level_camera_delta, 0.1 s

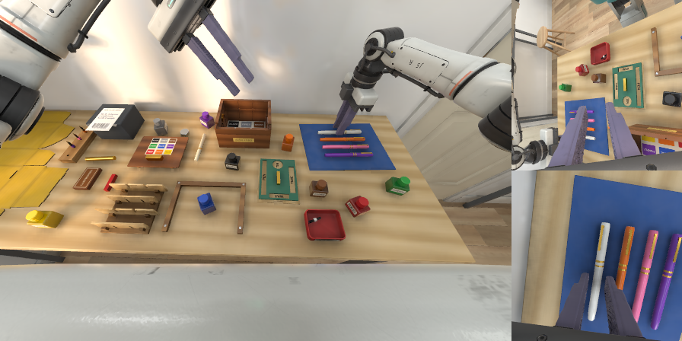R 301 427 474, 0 100 0, 2 0 -100, 25. L -31 187 342, 64 71 -30, -76 65 -8, 29. Base. Head 0 56. Camera 457, 0 83 56, 100 0 0

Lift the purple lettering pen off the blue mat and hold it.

R500461499500500500500 L500500500 B500500500 E499500
